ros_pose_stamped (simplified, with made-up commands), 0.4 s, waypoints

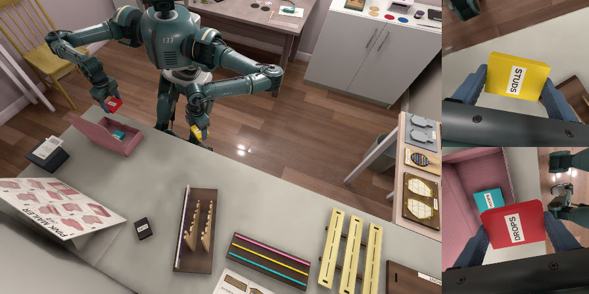R 396 -103 187, -1 0 -100, -100 -6 1, 73. L 353 324 186, 0 0 -100, 50 87 0, 73. Base. Camera 864 672 976, -50 -24 -83, -44 90 1
right_pose: {position: {x: 0.3964, y: -0.1033, z: 0.1870}, orientation: {x: 0.728, y: -0.686, z: -0.001, w: 0.002}}
right_gripper: {position: 0.0734}
left_pose: {position: {x: 0.3525, y: 0.3236, z: 0.1860}, orientation: {x: -0.257, y: -0.966, z: -0.002, w: 0.002}}
left_gripper: {position: 0.0735}
base: {forward: 0.0000, left: 0.0000, turn_left: 0.000}

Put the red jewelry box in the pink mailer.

right_pose: {position: {x: 0.3965, y: -0.1032, z: 0.1871}, orientation: {x: 0.728, y: -0.686, z: -0.001, w: 0.002}}
right_gripper: {position: 0.0718}
left_pose: {position: {x: 0.3525, y: 0.3237, z: 0.1860}, orientation: {x: -0.257, y: -0.966, z: -0.002, w: 0.002}}
left_gripper: {position: 0.0721}
base: {forward: -0.0040, left: -0.0362, turn_left: -0.003}
